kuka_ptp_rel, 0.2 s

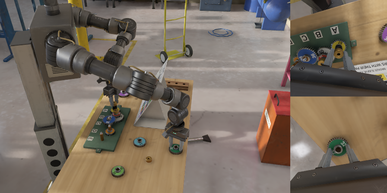R joints 78 40 -120 70 -52 4 78, 546 -421 26, 0 0 -100, -71 70 0, 44. L joints 80 -16 -117 107 -70 -16 162, 287 -45 83, 0 0 -100, 77 64 0, 28. Torso joints 925. Base. Camera 204 -1325 988, 17 81 -56, 97 -22 -2

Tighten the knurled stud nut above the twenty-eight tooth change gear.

R: PTP_REL {A1 -0.15, A2 -0.20, A3 -0.06, A4 -0.56, A5 0.09, A6 0.29, A7 -0.23}
L: PTP_REL {A1 -0.39, A2 0.16, A3 -0.33, A4 -0.60, A5 0.32, A6 -0.16, A7 -0.73}
L: GRIP(0.0)
